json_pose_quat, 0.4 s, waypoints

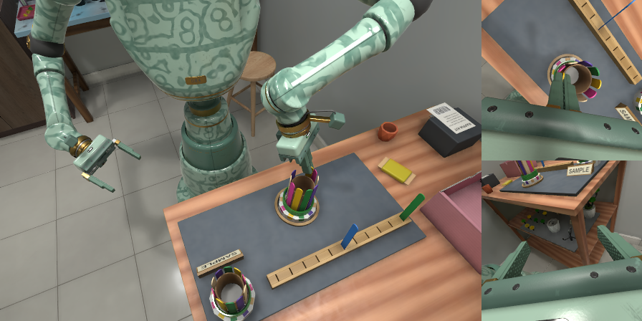R 324 -241 847, 50 80 -33, 83 -55 -6, 110. L 456 251 959, 23 30 -93, 80 -60 0, 0. Base. Camera 803 70 1495, -59 4 -81, 12 99 -4
{"right": {"position": [0.324, -0.241, 0.847], "rotation": [0.297, -0.726, -0.371, -0.497], "gripper": 0.110}, "left": {"position": [0.456, 0.251, 0.959], "rotation": [0.087, -0.879, -0.437, -0.172], "gripper": 0.000}, "base": [0.000, 0.000, 0.000]}

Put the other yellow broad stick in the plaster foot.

{"left": {"position": [0.456, 0.252, 0.949]}}
